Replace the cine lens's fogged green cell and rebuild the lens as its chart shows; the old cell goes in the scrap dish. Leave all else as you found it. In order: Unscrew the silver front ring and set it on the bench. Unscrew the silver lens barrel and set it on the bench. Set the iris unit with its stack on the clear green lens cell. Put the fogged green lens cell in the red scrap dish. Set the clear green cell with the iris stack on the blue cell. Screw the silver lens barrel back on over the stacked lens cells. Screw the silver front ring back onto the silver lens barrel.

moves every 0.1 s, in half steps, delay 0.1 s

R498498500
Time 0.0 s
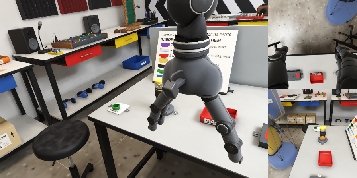C526 R522572329499600500428500569152t500408677i515590678m485590678e504450228

B500500505
R496496500 B500500517
B500500532
B500500546
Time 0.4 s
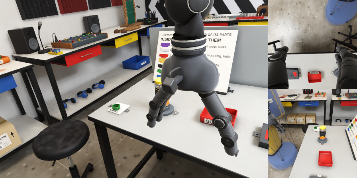C526 R521572335499600500425499566152t500408677i515590678m485590678e506451232

B500500558
B500500565
B500500568
B500500566
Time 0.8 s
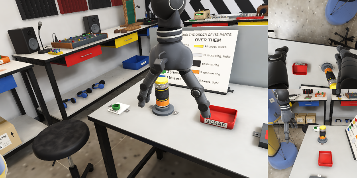C526 R517572366499600499415500552152t500408677i515590678m485590678e519450259

B500500560
B500500550
B500500536
B500500520
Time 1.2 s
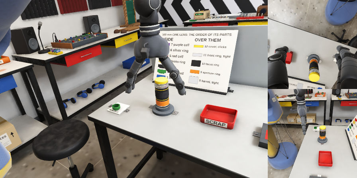C526 R508572394499600499407500537152t500408677i515590678m485590678e529450291

hold
hold
hold
hold
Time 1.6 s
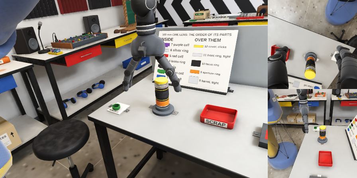C526 R507572397499600499406500535152t500408677i515590678m485590678e530450297

R500482510500520500500t500504500i500496500m500496500 B500500500
R505468522500542500500t500512500i500488500m500488500
R512468542500564500500t500511500i500489500m500489500
R516478555500580500500t500510499i500490499m500490499
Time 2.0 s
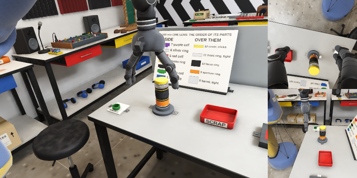C526 R508568401499600499416500554142t500417677i515581679m485581679e529448299

R519488563500588500500t500507499i500490499m500490499
R521494563500592500500t500506500i500489500m500489500
R521496563500592500500t500506500i500488500m500488500
R519498563502592498500t500507500i500488500m500488500
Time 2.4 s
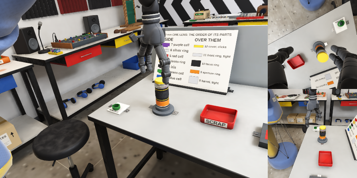C526 R513566414499600498469501595120t500426677i515568678m485568678e528444312

R519498565502590498500t500508500i500488500m500488500
R521496563502584500500t500508500i500488500m500488500
R516496555502564500500t500508500i500489500m500489500
R512498544502540498500t500509500i500495500m500495500
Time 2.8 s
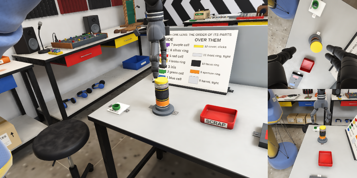C526 R518566429499600498533502594095t500436677i515553678m485553678e528442325

R507496528502520498500t500509500i500496500m500496500
R502496512t500510500
Rt500499500
Rt500508499i500491499m500491499
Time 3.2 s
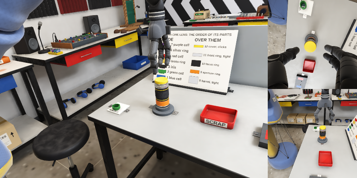C526 R520567434499600499545501589079t500447677i515548678m485548678e527442332

Rt500502500i500499500m500499500
Rt500511499i500494499m500494499
Rt500501500i500504500m500504500
hold
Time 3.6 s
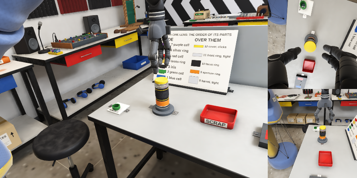C526 R520567434500600499545501589068t500453676i515543677m485543677e528442331

R496494498i500504501m500504501
R494494496
hold
hold
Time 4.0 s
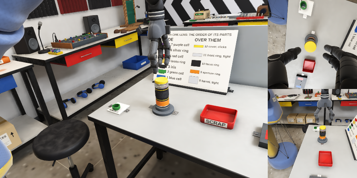C526 R520566434500600499545501589074t500451676i515548678m485547678e528442331

R498496500
hold
R498504494500506500500t500502500i500499500m500499500
R497522482500520500500t500507499i500494499m500494499
R497540478500532500500t500502500i500498500m500498500
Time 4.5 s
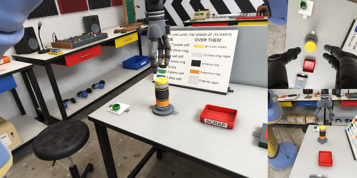C526 R520567433500600499547501588073t500451676i515547678m485547678e528442331

R497556486500532500500t500508499i500493499m500493499
R498560496500524500500t500499500i500501500m500501500
R498550498500512500500t500498500i500501500m500501500
R496530498t500496501
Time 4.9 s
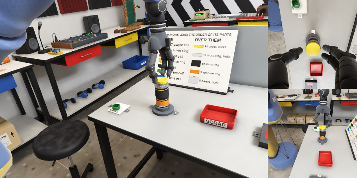C526 R520578431499600499565502576062t500458676i515542677m485542677e532449331

R496514498
hold
R498498498
hold
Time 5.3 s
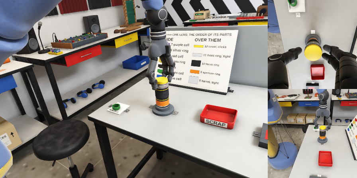C526 R520583430499600499566501575068t500454676i515544678m485544678e533451332

hold
R498496500500496500500t500503500i500497500m500497500
R500496500500494500500t500512500i500489500m500489500
R500496500500494498500t500512500i500488500m500488500
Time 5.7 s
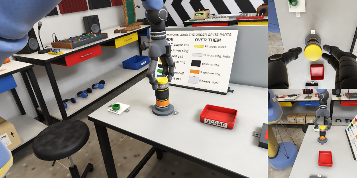C526 R520583431499600499564502577065t500456677i515543678m485543678e533451332

R498498498502494498500t500512500i500488500m500488500
R496498498502494500500t500504499i500498500m500498500
R498498498500494500500t500512497i500493498m500493498e506512500
R498498498500494500500t500519494i500486496m500487496
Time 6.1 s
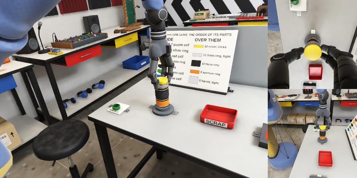C526 R520583431500600500561501579052t500462677i515537679m485536679e533451332

R498498500500494500500i500485496m500486496
R498496500500494500500t500521494i500483496m500484496
R496496500500486500500
R496496500500456500500m500485497
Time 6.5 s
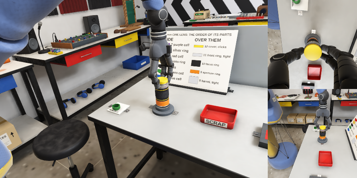C526 R520583430499600499557501582050t500463676i515536678m485535678e533452332

R498496498500422500500
R496496500500406500500
R496496500500404500500
R496496498500404500500
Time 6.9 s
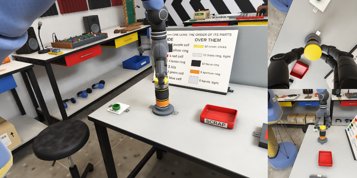C526 R520583431500600499505501600049t500464676i515536678m485535678e531449333

R496496498500404500500
R496496498500404500500
R494496498500404500500
R494496498500404500500
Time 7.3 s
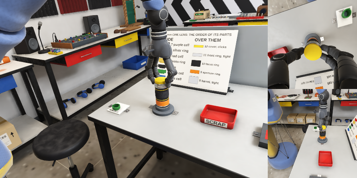C526 R521583431500600499437500578049t500464676i515536678m485535678e528444335

R494496498500402500500
R494498498500402500500
R494496498500402500500
R496496496500400502500
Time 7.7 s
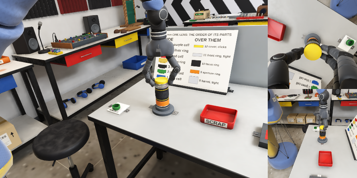C526 R521583431500600499401500516049t500463676i515536678m485535678e525439337

R496498496500400500500
R494498496500400500500
R494496498500400500500
R496498496500402500500
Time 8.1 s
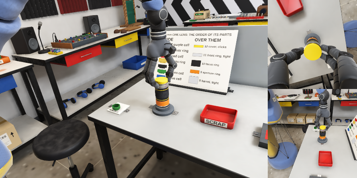C526 R520583431500600499418499443049t500463676i515536678m485534678e521433340

R496498496500402500500
R496498496500400500500
R496498496500400500500
R496498498500402500500
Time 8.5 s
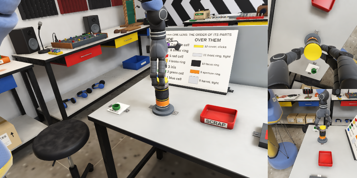C526 R520583431500600499479499402049t500463676i515536678m485534678e516428343

R496498498500402500500e475478525
R496498498500402500500
R496498498500402500500
R496498498500400502500
